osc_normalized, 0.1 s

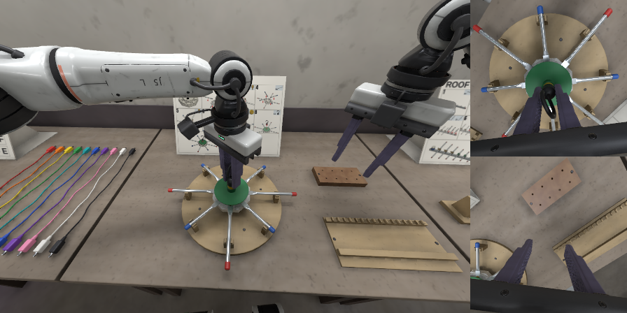R 394 -308 952, 0 0 -100, -78 -62 0, 60. L 418 -17 886, 0 0 -100, 76 65 0, 23. Base. Camera 152 -6 1220, 73 -6 -68, -8 -100 0

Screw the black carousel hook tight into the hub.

[0.000, 0.000, 0.000, 0.000, 0.000, 0.000, 0.07, -0.001, 0.002, 0.000, 0.000, 0.000, -0.254, 0.68, 0.000, 0.000, 0.000]
